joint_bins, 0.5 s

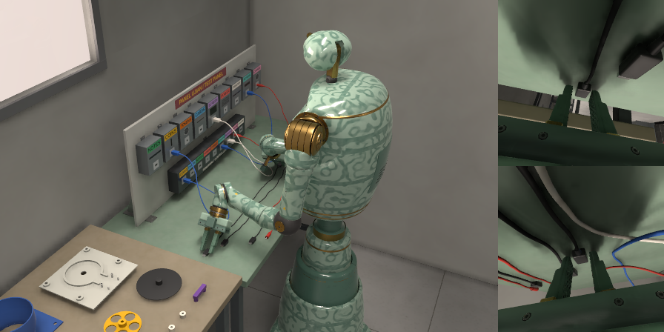R joints 3 10 -14 95 14 -125 142, 352 -357 19, 1 -65 -76, 100 3 -1, 26. L joints 4 6 -16 94 11 -127 145, 355 323 19, 2 65 -76, -100 2 0, 26. Torso joints 422. Base. Camera -438 1663 1290, 36 -78 -51, -90 -43 0

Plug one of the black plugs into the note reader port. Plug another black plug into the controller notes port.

129 128 127 126 127 130 128 0 128 128 128 126 127 129 128 0 128 128 128 128
